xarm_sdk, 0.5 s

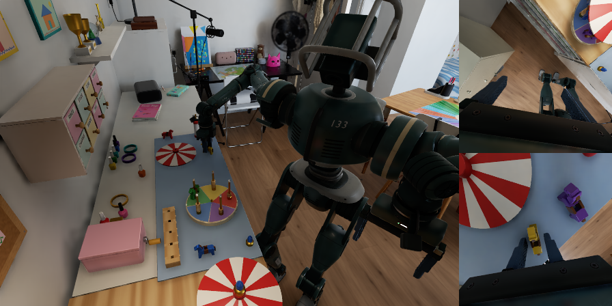R 144 -524 40, -1 0 -100, -94 -35 1, 34. L 344 303 268, 0 0 -100, 0 -100 0, 110. Base. Camera 795 296 744, -57 -58 -58, -71 70 -1
right.set_servo_cartesian([144.1, -523.6, 40.3, 179.2, 0.1, -69.4])
right.set_gripper_position(263)
left.set_servo_cartesian([344.1, 303.2, 268.0, 180.0, 0.0, 0.0])
left.set_gripper_position(850)
base.move(0.0, 0.0, 0.0)

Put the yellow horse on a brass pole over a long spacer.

right.set_servo_cartesian([144.1, -523.7, 39.4, 179.1, 0.1, -69.9])
right.set_gripper_position(0)
left.set_servo_cartesian([344.1, 303.2, 267.9, 180.0, 0.0, 0.0])
